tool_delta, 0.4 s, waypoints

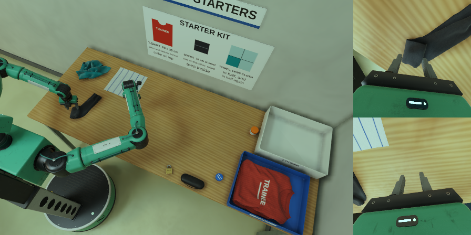R -266 1336 838, -1 100 1, 92 1 -39, 40. L -715 1405 841, -9 100 -2, 99 9 13, 56. Base. Camera 2303, 2 88 48, 100 -3 0

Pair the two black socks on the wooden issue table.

R500500499500500500500 L500484503480500500500 B500500500
